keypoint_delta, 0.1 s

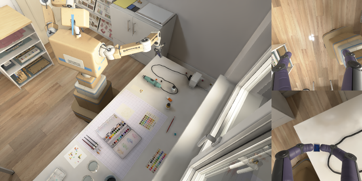R 277 1337 1316, 23 97 12, 43 0 -90, 13, tips 0 -15 130, 0 15 130. L -578 1214 1587, 0 100 0, 73 0 -68, 126, tips 0 75 146, 0 -74 147. Base. Camera 1406, 2 84 55, 100 -2 0

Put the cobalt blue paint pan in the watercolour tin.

R500496501502500494498499502t500501500i500498499 L500500500501500500501500500 B500500500
